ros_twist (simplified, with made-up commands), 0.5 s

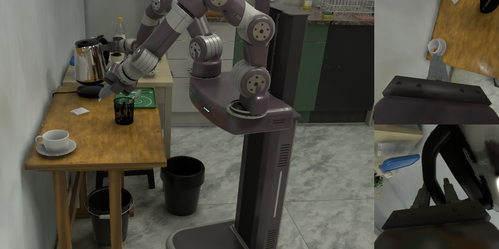R 371 -749 953, 66 -71 -25, 75 62 22, 35. L 489 5 1008, 45 -61 -65, -78 8 -62, 0. Base. Camera 696 1346 1512, -32 -85 -41, -94 33 4

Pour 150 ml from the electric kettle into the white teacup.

right_twist: {linear: {x: 0.098, y: 0.167, z: 0.039}, angular: {x: -0.25, y: 0.15, z: 0.22}}
right_gripper: {position: 0.000}
left_twist: {linear: {x: 0.106, y: -0.034, z: -0.195}, angular: {x: -0.16, y: 0.10, z: 0.40}}
left_gripper: {position: 0.000}
cmd_vel: {linear: {x: 0.000, y: 0.000}, angular: {z: 0.000}}
